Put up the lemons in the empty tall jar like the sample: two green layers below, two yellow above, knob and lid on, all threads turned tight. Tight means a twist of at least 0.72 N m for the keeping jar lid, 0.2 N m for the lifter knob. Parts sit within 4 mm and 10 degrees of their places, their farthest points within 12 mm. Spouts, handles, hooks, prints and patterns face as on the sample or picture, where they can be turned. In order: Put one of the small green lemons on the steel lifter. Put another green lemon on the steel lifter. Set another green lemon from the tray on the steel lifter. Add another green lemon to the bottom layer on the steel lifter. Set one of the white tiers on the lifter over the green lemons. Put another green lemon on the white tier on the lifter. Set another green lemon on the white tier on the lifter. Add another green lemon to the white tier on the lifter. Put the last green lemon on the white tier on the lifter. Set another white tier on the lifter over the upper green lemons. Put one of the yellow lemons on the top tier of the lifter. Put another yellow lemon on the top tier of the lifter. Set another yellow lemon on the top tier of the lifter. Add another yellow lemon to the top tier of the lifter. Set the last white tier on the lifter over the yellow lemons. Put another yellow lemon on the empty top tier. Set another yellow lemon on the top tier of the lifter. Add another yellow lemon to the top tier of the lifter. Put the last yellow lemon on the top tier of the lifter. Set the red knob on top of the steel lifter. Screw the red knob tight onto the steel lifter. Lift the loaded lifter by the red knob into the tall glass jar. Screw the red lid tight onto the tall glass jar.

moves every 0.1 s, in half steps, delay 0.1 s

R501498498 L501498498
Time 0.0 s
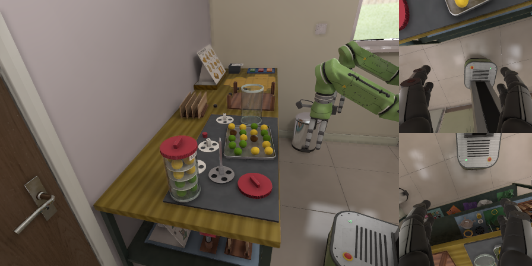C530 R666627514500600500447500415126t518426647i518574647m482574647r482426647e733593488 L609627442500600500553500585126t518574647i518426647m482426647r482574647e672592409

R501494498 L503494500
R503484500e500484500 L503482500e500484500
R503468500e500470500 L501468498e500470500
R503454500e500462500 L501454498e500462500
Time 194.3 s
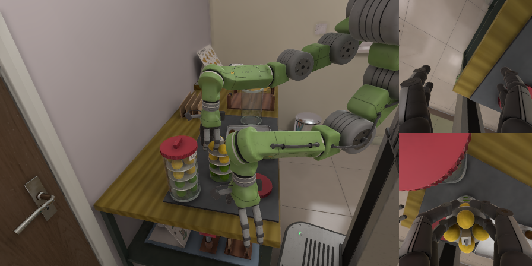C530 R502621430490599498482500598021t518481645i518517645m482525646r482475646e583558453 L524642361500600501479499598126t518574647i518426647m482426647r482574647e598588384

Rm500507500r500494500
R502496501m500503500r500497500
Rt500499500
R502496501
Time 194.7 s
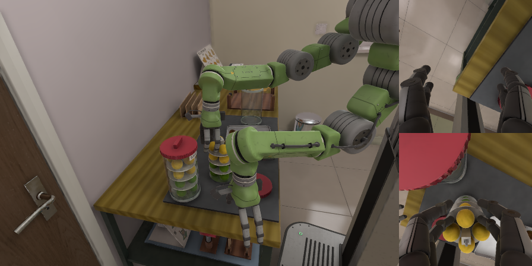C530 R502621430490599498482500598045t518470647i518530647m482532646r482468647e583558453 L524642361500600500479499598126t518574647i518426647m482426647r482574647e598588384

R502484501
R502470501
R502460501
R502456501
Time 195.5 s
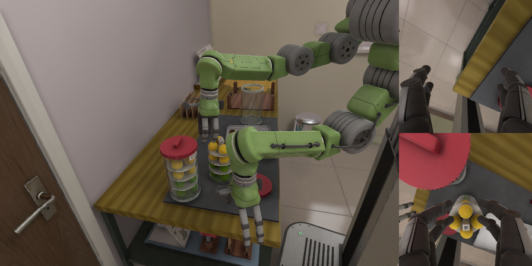C530 R501610430489599498482500598046t518469647i518531647m482532646r482468647e582553453 L524642361500600501479499598126t518574647i518426647m482426647r482574647e598588384

hold
hold
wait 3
R506496502
hold
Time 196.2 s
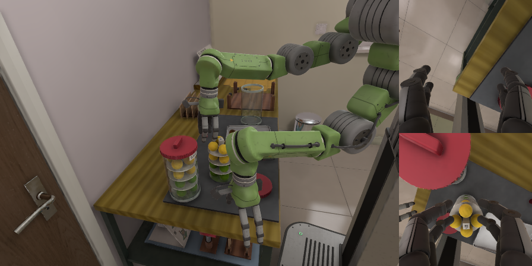C530 R501609430490599498482500598046t518469647i518531647m482532646r482468647e582553453 L524642361500600501479499598126t518574647i518426647m482426647r482574647e598588384

hold
hold
R499502523502504501500t500501500i500498500m500498500r500502500
R497506550500510503500t500505499i500492499m500493499r500507499
R496514580501518506500t500501500i500498500m500499500r500502500
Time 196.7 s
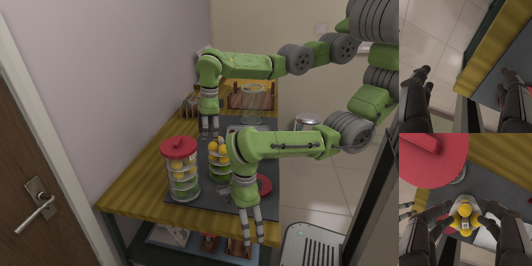C530 R501609432489599499484500599046t518469647i518531647m482531646r482469647e583553454 L524642361500600501479499598126t518574647i518426647m482426647r482574647e598588384

R498524602504524508500t500505499i500494499m500494499r500506499
R502534613504528511500t500499501i500503501m500501501r500499501
R503540615504532514500i500502500
R505548613504534517500
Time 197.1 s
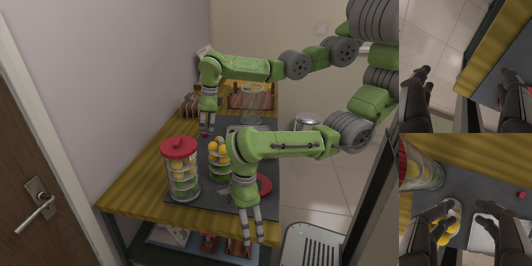C530 R500615453483599502501498600037t518473646i518526646m482527646r482474646e587561463 L524642361500600501479499598126t518574647i518426647m482426647r482574647e598588384

R506552609506534521500t500499500
R507554607508532522500i500501500
R507556610508530522500
R504556610506528524500
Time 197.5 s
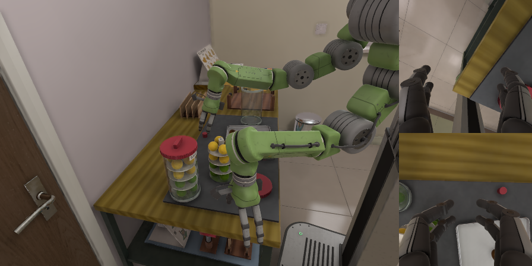C530 R500626478471595512526496596042t518471647i518528646m482528647r482472647e595574472 L524642361500600501479499598126t518574647i518426647m482426647r482574647e598588384

R502554611508528525500
R497552607508524525500
R495546597508520525500
R495536574507514519500
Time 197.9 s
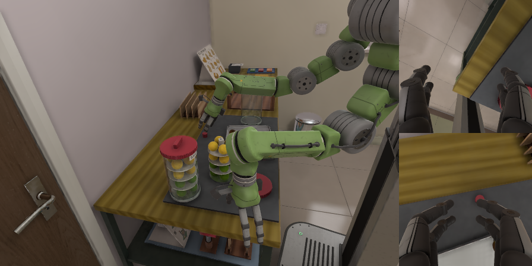C530 R500638502459588523546498589042t518471647i518529646m482528647r482472647e602582479 L524642361500600501479499598126t518574647i518426647m482426647r482574647e597588384

R496524546505508512500
R496512523
hold
hold
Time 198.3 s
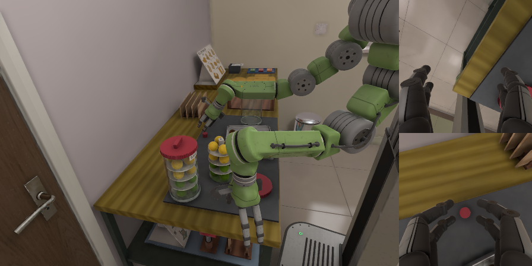C530 R498644514453583529553500585042t518471647i518529646m482528647r482472647e604584482 L524642361500600500479499598126t518574647i518426647m482426647r482574647e597588384

R504500498
hold
hold
R497510503
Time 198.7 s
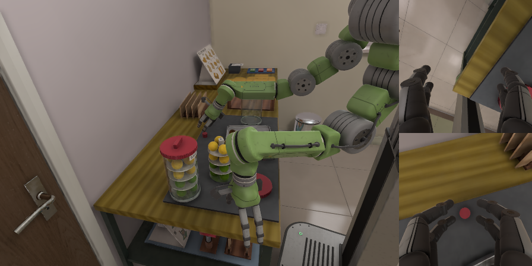C530 R498644514453583529552500585042t518471647i518529646m482528647r482472647e604584481 L524642361500600501479499598126t518574647i518426647m482426647r482574647e597588384

R493524505
R493532505
R493534505
R492532506
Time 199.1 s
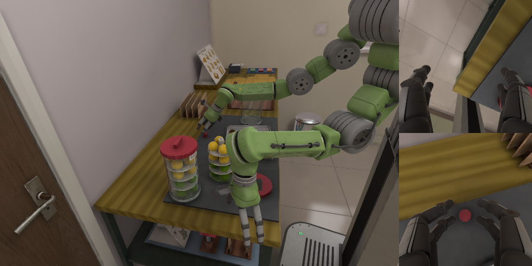C530 R497649514453583529552500585042t518471647i518529646m482528647r482472647e601583482 L524642361500600500479499598126t518574647i518426647m482426647r482574647e597588384

R493524505
R499512502
R503502500499500502500
hold
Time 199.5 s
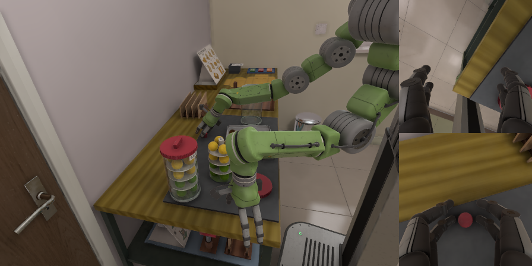C530 R495654515453583529552500585042t518471647i518529646m482528647r482472647e598581483 L524642361500600500479500598126t518574647i518426647m482426647r482574647e597588384

hold
R502500501t500503500i500498501m500497500r500504500
Rt500509500i500492501m500491500r500509500
Rt500512500i500488500m500487500r500513500
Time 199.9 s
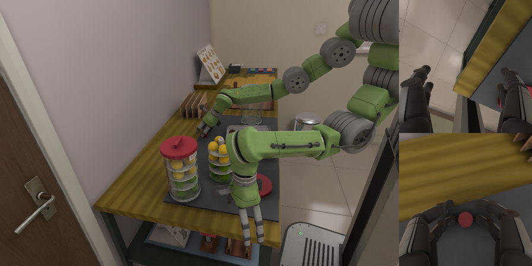C530 R495655515452583529552500585042t518471647i518529647m482528647r482472647e598581483 L524642361500600501479499598126t518574647i518426647m482426647r482574647e598588384

Rt500504499i500497499m500497499r500503499
Rt500510497i500485495m500485495r500515495
Rt500519491i500472486m500471485r500530485
Rt500529485i500459476m500458475r500543474
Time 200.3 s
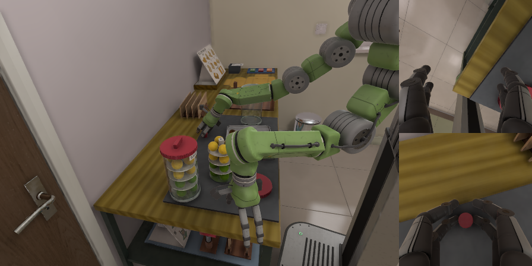C530 R495655515452583529552500585023t518481646i518519646m482520646r482480646e598581483 L524642361500600500479499598126t518574647i518426647m482426647r482574647e597588384

Rt500524486i500467478m500457472r500543472
Rt500514492i500480488m500461478r500538478
Rt500508496i500489495m500469485r500530485
R503496500t500501499i500498499m500478491r500521491
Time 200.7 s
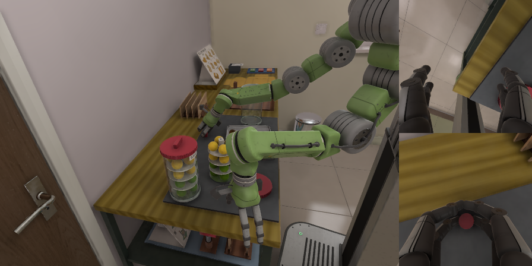C530 R495655515452583529552500585000t518493642i518502639m482518645r482484645e598581483 L524642361500600500479499598126t518574647i518426647m482426647r482574647e597588384

R503488500t500494502i500507503m500487496r500512496
R503472500t500488504i500516506m500497500r500502500
R504456498t500489503
R506448489500496500500t500502499i500499499m500484494r500515494
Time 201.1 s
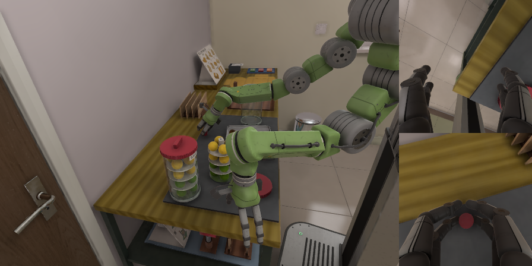C530 R495651515452583529552500585012t518484645i518512643m482520647r482482646e599582483 L524642361500600500479500598126t518574647i518426647m482426647r482574647e597588384

R509446474500490497500t500518492i500477488m500469485r500530485
R513446443500484497500t500529484i500462475m500456471r500543472
R518444416498478496500i500470479m500456470r500543471
R522444404498474496500t500514491i500480487m500460475r500539476
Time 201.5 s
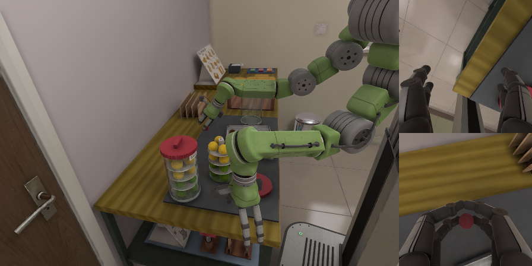C530 R497639506451584524544500590000t518493641i518502638m482518646r482484645e603583480 L524642361500600500479500598126t518574647i518426647m482426647r482574647e597588384

R523444397498472496500t500507496i500489494m500468483r500531484
R523446394498472496500t500501499i500498499m500476489r500523490
R523444397498472499500t500494502i500507503m500485495r500514495
R523444397498472499500t500488504i500516506m500496499r500504499
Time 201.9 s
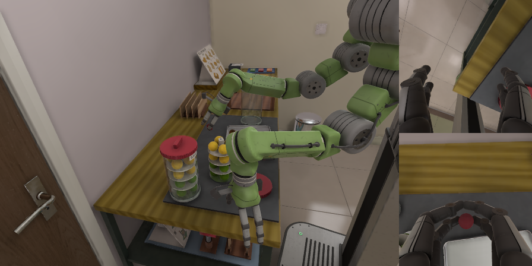C530 R501627483449585513525500597000t518491641i518503639m482518646r482483645e609585474 L524642361500600500479499598126t518574647i518426647m482426647r482574647e597588384

R523444397498472499500t500488504i500516506m500497499r500502499
R522442399497472500500t500503499i500496499m500480492r500518493
R522440399499470502500t500521490i500473485m500464480r500535481
R522440399500472503500t500530483i500461474m500455470r500545470
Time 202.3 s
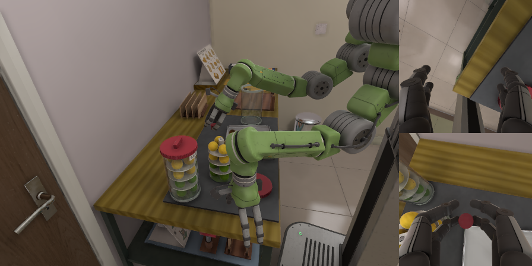C530 R506615460447585502504500600012t518485643i518512643m482518646r482483646e613584469 L524642361500600500479500598126t518574647i518426647m482426647r482574647e597588384

R524440400500472503500t500521487i500472480
R523448407497474503500t500512493i500484490m500462478r500537478
R520460420497478503500t500505497i500492496m500470485r500529485
R514480446499484502500t500499500i500501501m500478491r500520491
